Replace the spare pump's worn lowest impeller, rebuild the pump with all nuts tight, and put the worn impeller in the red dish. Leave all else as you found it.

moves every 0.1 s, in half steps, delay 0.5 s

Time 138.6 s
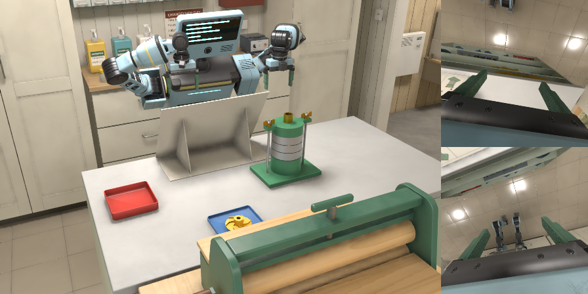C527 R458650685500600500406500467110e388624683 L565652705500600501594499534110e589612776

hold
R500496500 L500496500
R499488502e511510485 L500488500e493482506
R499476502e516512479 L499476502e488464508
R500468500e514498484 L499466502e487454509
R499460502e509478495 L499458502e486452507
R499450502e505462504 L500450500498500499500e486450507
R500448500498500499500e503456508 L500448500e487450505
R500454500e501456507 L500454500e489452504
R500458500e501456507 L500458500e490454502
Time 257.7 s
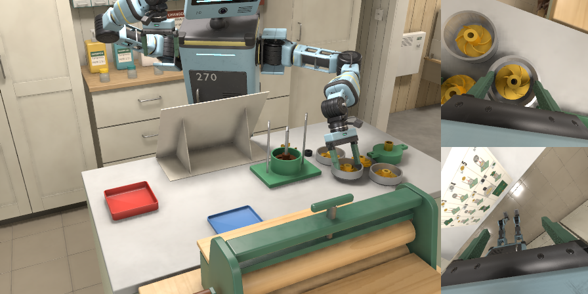C527 R443599645499600500402499518110e386579681 L614685579522587455411499455083e631619672

hold
L499502502
L499510502
L499514502
L497510501
L497504501
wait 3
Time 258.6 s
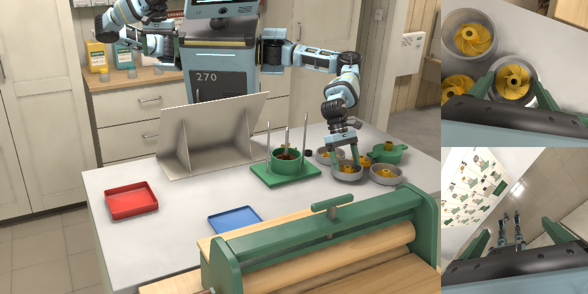C527 R443599645499600500402499518110e386579681 L614687579522587456411499455083e631619672

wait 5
L497502501500500500490
L497502501500500500490
L499502502500500500490
L501502503500500500495
hold
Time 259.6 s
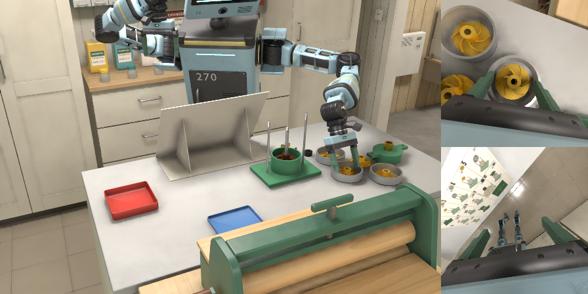C527 R443599645500600500402499518110e386579681 L614689579522587455411500455083e631620672

hold
L500490500
L498464499500502500500
L489436501500504500476
L478414504502508501500
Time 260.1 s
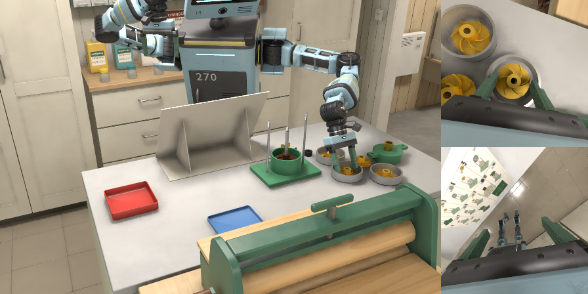C527 R443599645500600500402500518110e386579681 L614689579522587455411500455068e631620672

L465404506502512501500
L450404505502514501500
L443410507502514501500e496472492
L437412508502514501500
L434414509504514501500
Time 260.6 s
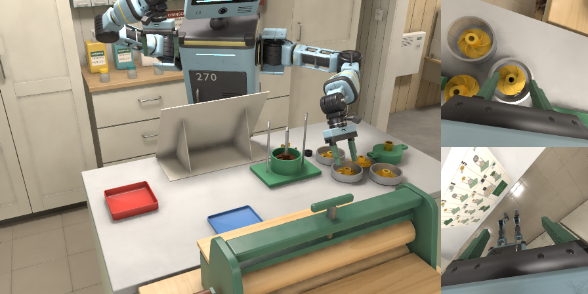C527 R443599645499600500402499518110e386579681 L612679579521587455410500457055e632618673

L431414508504514501500
L428422509502514501500
L422424509502514501500
L419434510502514501500
L415454511502512501500e466468467
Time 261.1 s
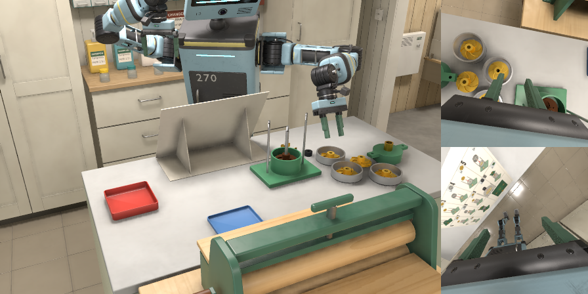C527 R443599645500600500402499518110e386580681 L597654581515587454405500469044e631611672

L417488512502512501500
L428530509502512501500
L445574508504512501500
L463592503502514501500
L476602503502514501500
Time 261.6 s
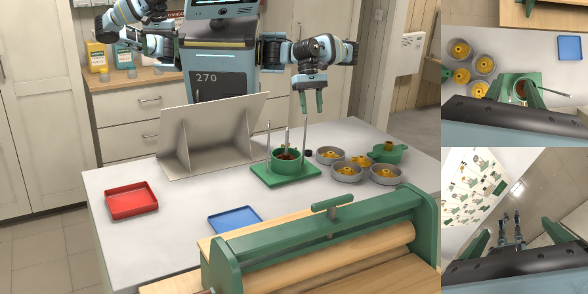C527 R443599645499600500402499518110e386580681 L577634584508588454402500482044e625604664

L484608503502514501500
L491602501500514500500e504530501
L496590501500512500500
L497566501499508502500
L499534502
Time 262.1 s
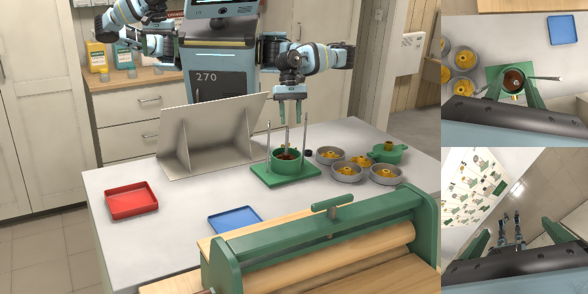C527 R443599645499600500402499518110e386579681 L561648586503589455400500494044e620606658

hold
hold
hold
L500514500
L501526498
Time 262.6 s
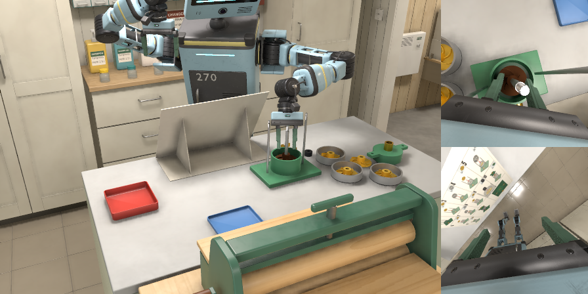C527 R443599645500600500402500518110e386580681 L559671586498590456400500504044e621614658

L500528500
L500522500
L500514500
hold
hold
L500500500501500498460
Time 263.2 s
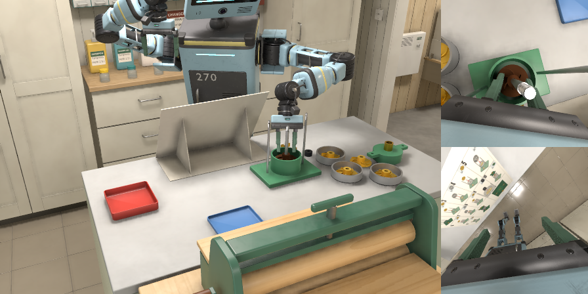C527 R443599645500600500402499518110e386580681 L559674586498590456400499504044e621616658

L500500500501500498460
L500500500500500500460
hold
hold
hold
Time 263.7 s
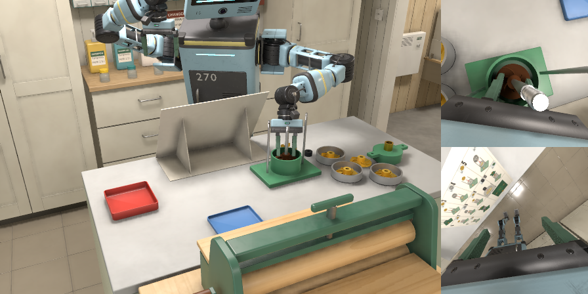C527 R443599645500600500402499518110e386579681 L559677586498590456400499504044e620617658

L500478500
L500452500
L500422500
L499408502
L499402502e499460502
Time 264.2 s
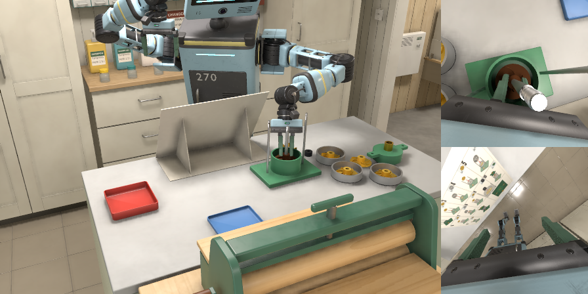C527 R443599645500600500402499518110e386579681 L559677586498590456400500504025e620617658

L500402500
L500400500
L501404498
L513412492500496500500
L530426484500490500500
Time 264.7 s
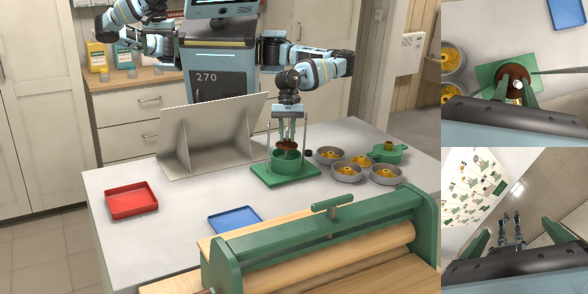C527 R443599645500600500402499518110e386579681 L559660586498590456400500504025e621612659

L558458470500486500500
L578494457500484500500e511498512
L591524451500484500500e513506512
L591538451498484499500
L590550453498484499500
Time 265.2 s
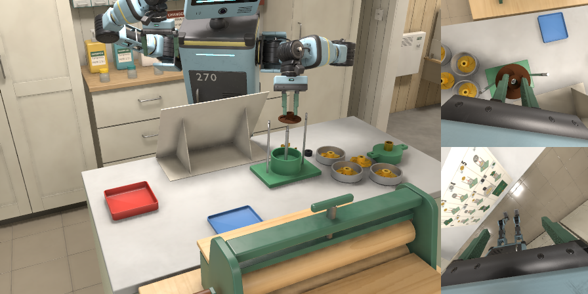C527 R443599645500600500402499518110e386580681 L561635585499590456400500502025e619603658

L583558455500484500500
L583562455500484500500
L581564456498484499500
L578566459498484499500
L575570461498484499500e488518484
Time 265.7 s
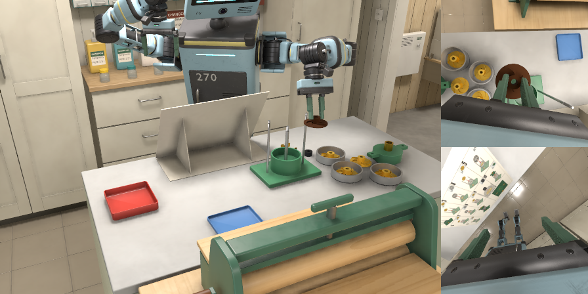C527 R443599645499600500402499518110e386579681 L583638573505590457401500487025e621604660

L571576461498484499500
L568580464499484497500
L558588468500484500500
L548592473500484500500
L531588482498486499500
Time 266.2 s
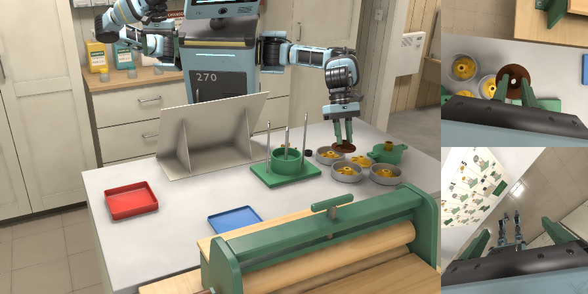C527 R443599645499600500402499518110e386580681 L605656562511590458404499472025e621610659

L517574493498490499500
L507544498500494500500
hold
L496500499
hold
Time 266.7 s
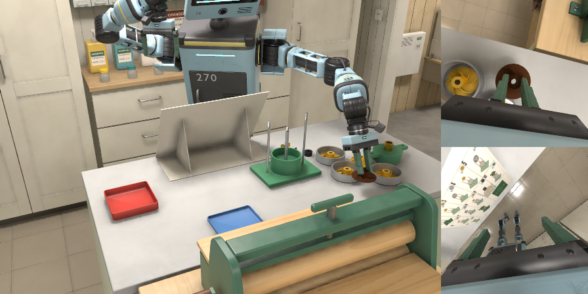C527 R443599645499600500402499518110e386580681 L621679553518590461409499458025e614619652

hold
L500506500
L500512500
L499516502
L499514502
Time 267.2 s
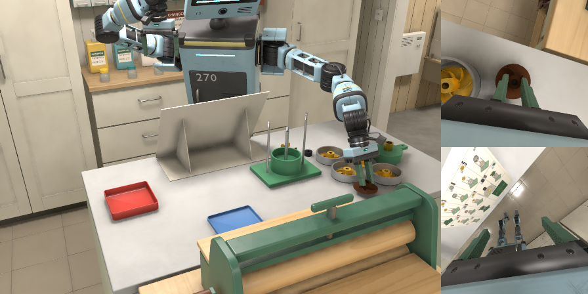C527 R443599645499600500402499518110e386580681 L623687552519590461411499455025e611624650

L500508500
hold
L500506500500500500500
hold
hold
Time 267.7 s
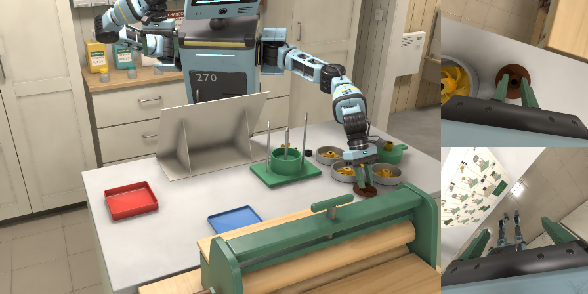C527 R443599645499600500402499518110e386580681 L623690552519590461411499455025e610625650

L500500500500500500500
hold
hold
hold
L500498500
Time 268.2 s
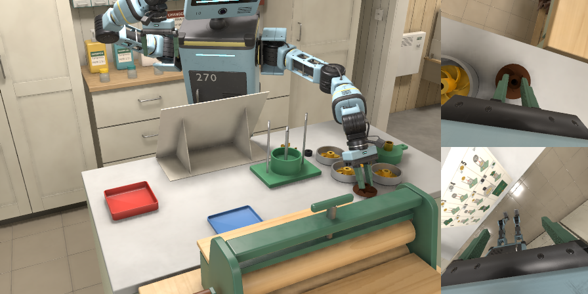C527 R443599645500600500402500518110e386580681 L623690552520590461411500455025e610625650

hold
hold
hold
L500498500500500500518
L500500500
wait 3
L499488502500498500500
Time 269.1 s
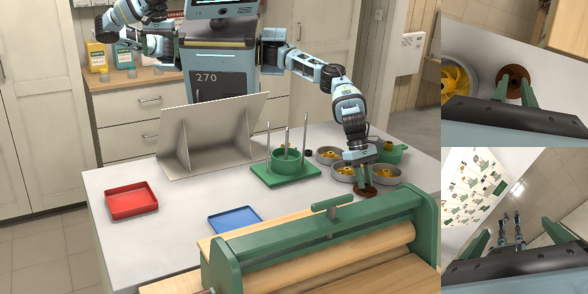C527 R443599645499600500402499518110e386580681 L623690552520590461411500455025e610625650

L501470504500494500500
L507460525500480500500
L514460557500464500500
L520468584500452500500
L524478599501446503500
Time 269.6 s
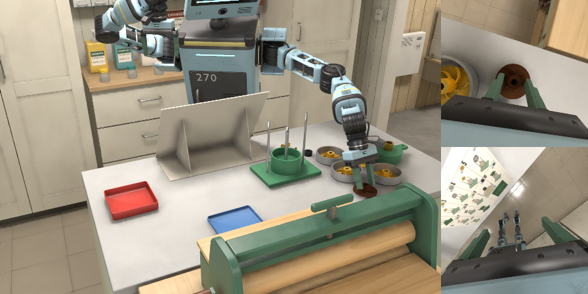C527 R443599645499600500402499518110e386580681 L623690552520590461411500455043e610625650

L524488606501444503500
L524492610502442501500
L522500610502444501500e540490554
L522506610502444501500e535492555
L520516596502448501500e525500541
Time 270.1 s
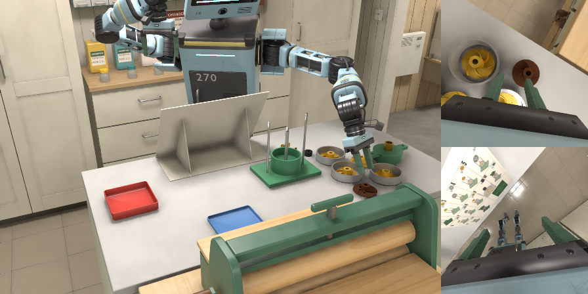C527 R443599645500600500402500518110e386580681 L626680566530590468428499431043e620620658

L515530572502456501500
L507530544502470501500
L503514518
hold
L500500500502500501500
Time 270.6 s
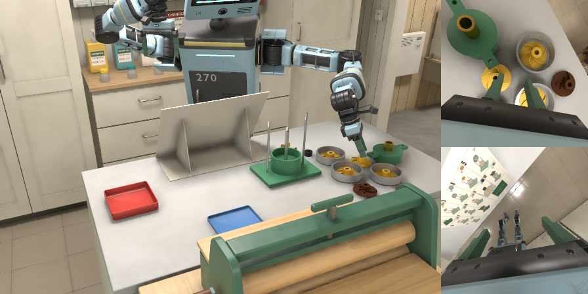C527 R443599645500600500402500518110e386580681 L632679595542590486472499404043e632618674

L500500500
hold
L502510501
L504522501
L502528501
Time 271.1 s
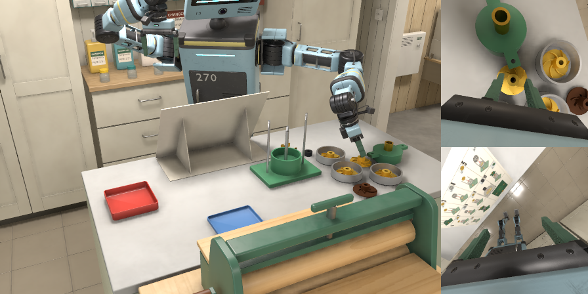C527 R443599645500600500402500518110e386580681 L634684603544590495489499401043e634618678

L500526500
L500518500
L500510500
hold
hold
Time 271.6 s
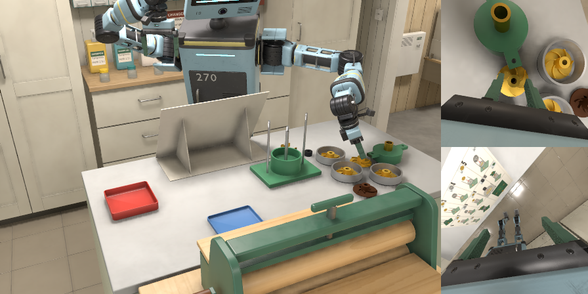C527 R443599645500600500402500518110e386580681 L634687603544590495489500401043e634619677

L500500500500500500460
L500500500500500500460
L500500500500500500460
hold
hold
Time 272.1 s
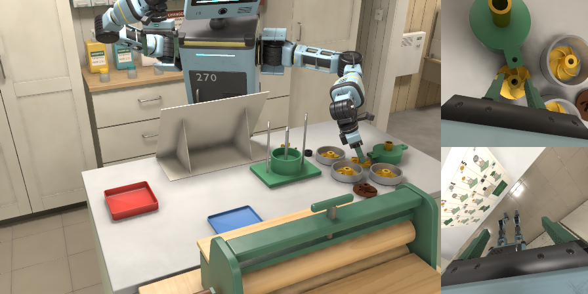C527 R443599645500600500402499518110e386580681 L634690603544590495489500401043e634620676

hold
L498476499500504508500
L496450499501512517500
L494420500504518526500
L491402501506524533500
L490388499510526536500
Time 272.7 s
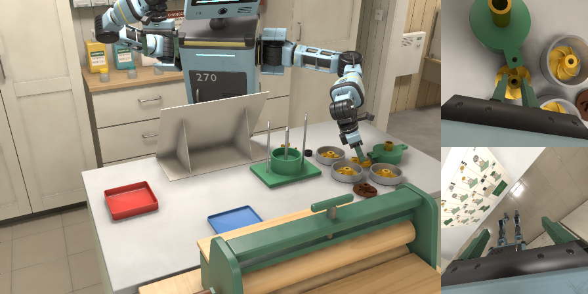C527 R443599645500600500402499518110e386580681 L634690603544590495489500401027e634620676

L489388501510526535500
L491390501510528528500
L495392503510528522500e490472478
L496394501507528513500
L498394499503526505500
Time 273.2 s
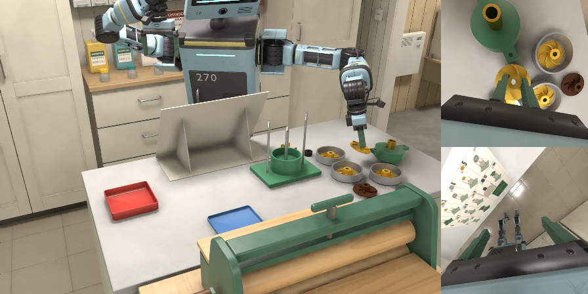C527 R443599645499600500402499518110e386580681 L633672603521598494474499403027e637617682

L500394500502526501500
L498396499500526500500e482462476
Re500502500 L496408499500524500500e482446484
Re499502502 L496422499501520498500e483438493
L490430499501518498500e480438498
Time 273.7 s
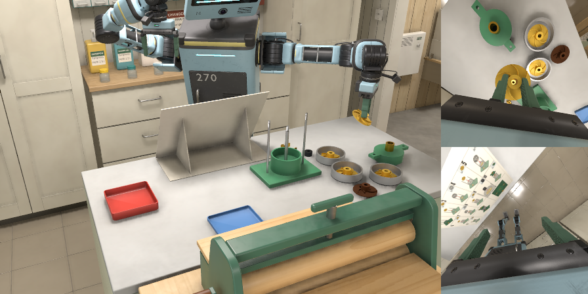C527 R443599645499600500402499518110e386580681 L631643603500600500450499413027e635610678

L468442494498518499500e480444496
L445456489498520499500e480460492
L419478485500524500500e480478483
L401502482502526501500e479488479
L395510480500526500500
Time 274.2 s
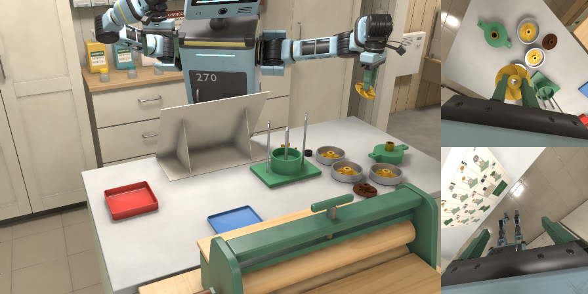C527 R443599645499600500402499518110e386580681 L630618603500600500433500426027e630598673

L395510480500526500500
L397508481499526502500
L395508480499528502500
L395510480500528500500e459486464
L393510479498526499500e456486465
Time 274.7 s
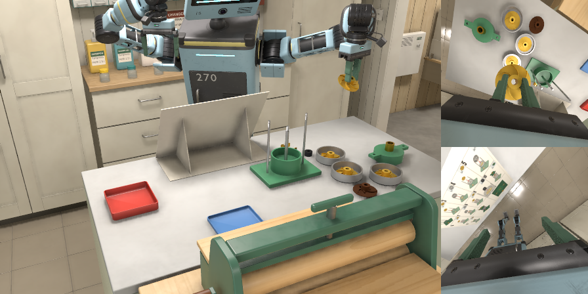C527 R443599645499600500402499518110e386580681 L611612600500600500418500442027e624589670

L396510478490526497500e460490469
L400514477482526497500e467490477
L417530478474526496500
L439550481470524495500
L467576485466524496500
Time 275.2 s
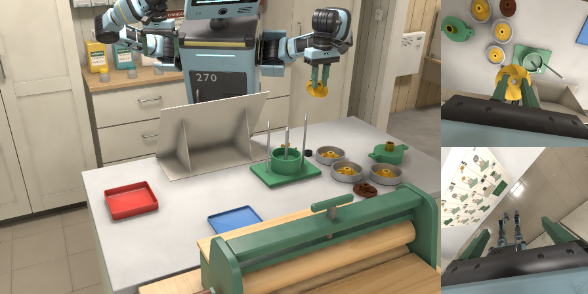C527 R443599645499600500402499518110e386580681 L582615594500600500406500465027e615586661

L489588488463524499500
L500584492466522500500e550542528
L502566494473518500500
L501536498483510501500
hold
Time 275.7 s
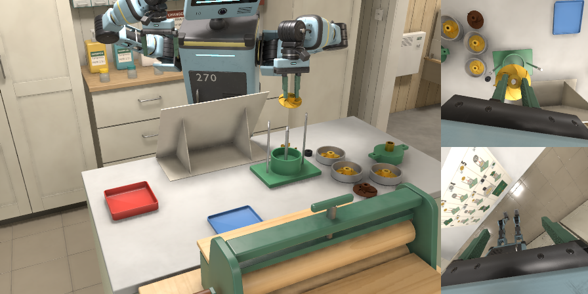C527 R443599645500600500402500518110e386580681 L560624588503598479401500489027e609586655

hold
hold
L500498500492500500500
L498500499483500501500
L499500502487500500500
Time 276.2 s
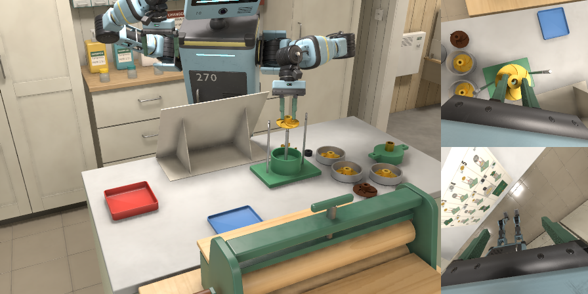C527 R443599645500600500402499518110e386580681 L559642587498590456400500504027e619596660

L499498502496500501500
L500498500
hold
hold
L502502501
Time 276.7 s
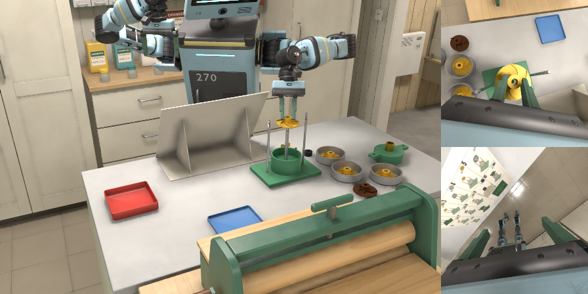C527 R443599645500600500402499518110e386580681 L559642587497586450400499504027e621597662

L502506501
L500510500
L500514500
L500514500498500499500
L500514500
L500512500
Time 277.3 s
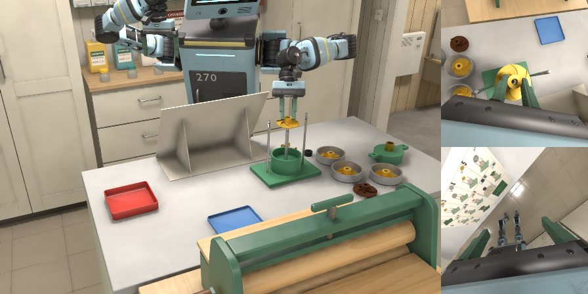C527 R443599645500600500402499518110e386580681 L559642586497586449400499504027e621597662

L500512500
L500512500
L499514502
L499526502
L500542500
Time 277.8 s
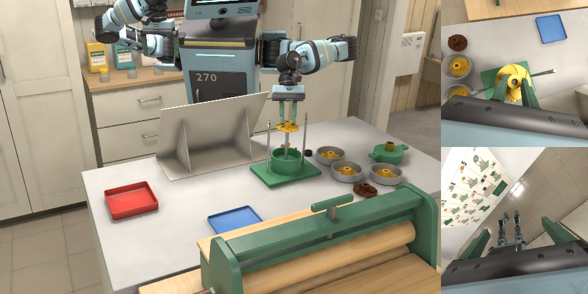C527 R443599645499600500402499518110e386580681 L559646586497586449400500504027e622599662

L500564500
L500576500e498520493
L500582500e498520493
L499576502
L499562502
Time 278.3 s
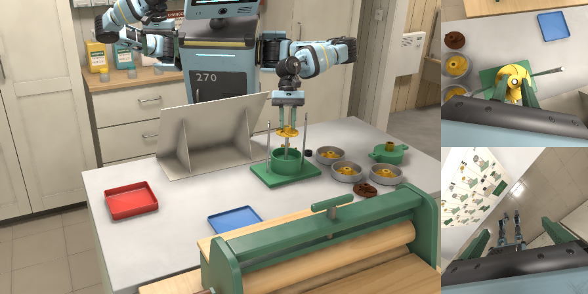C527 R443599645500600500402499518110e386580681 L559652586497586448400500504027e622601662

L500548500
L500528500
L500512500
hold
L500504500
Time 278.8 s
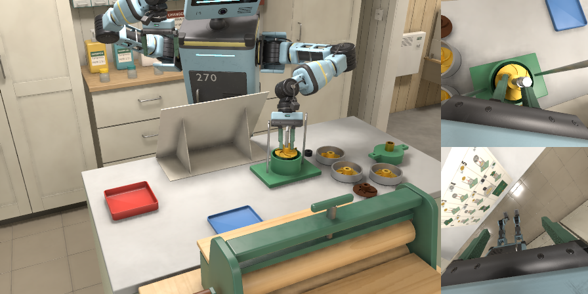C527 R443599645500600500402500518110e386580681 L559673586497586448400500504027e621607660

hold
hold
L500500500500500500500
hold
hold
hold
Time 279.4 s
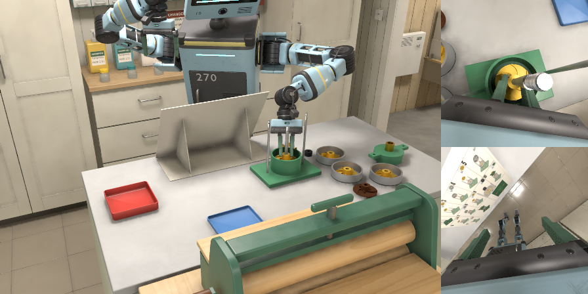C527 R443599645500600500402499518110e386580681 L559678586498585448400500504027e621610658

L500498500
hold
hold
hold
L500500500500500500517
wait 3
L500494500
L500474500502498501500
L502446501502496501524
L504420501500492500500
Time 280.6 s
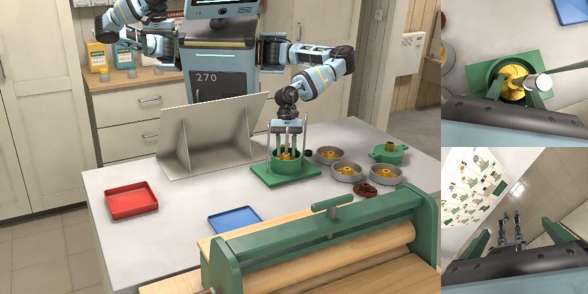C527 R443599645500600500402500518110e386580681 L559678586498586448400500504044e621610658

L506402500500488500500
L511396499500486500500e496460505
L515396498500486500500e498458508
L524396497502486501500
L537404495502486501500
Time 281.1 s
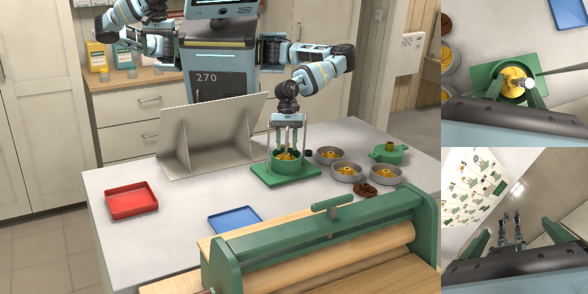C527 R443599645500600500402499518110e386580681 L560669586499586449400500502051e621608659

L555430492501488498500
L569460488501488498500
L582502486500486500500
L588536486500486500500e527522529
L585560489500486500500e527526527
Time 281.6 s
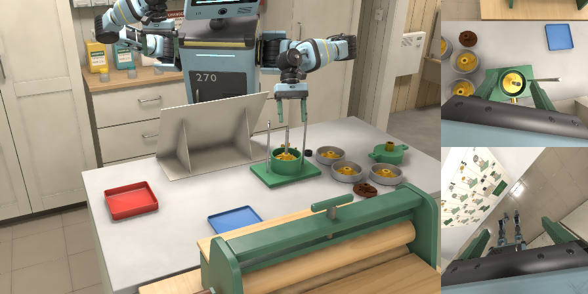C527 R443599645500600500402500518110e386580681 L564641586505586449401499489068e622598662

L579570489500486500500e523530526
L574580490500486500500e519532520
L571580488500486500500
L568582490500486500500
L564586490500486500500
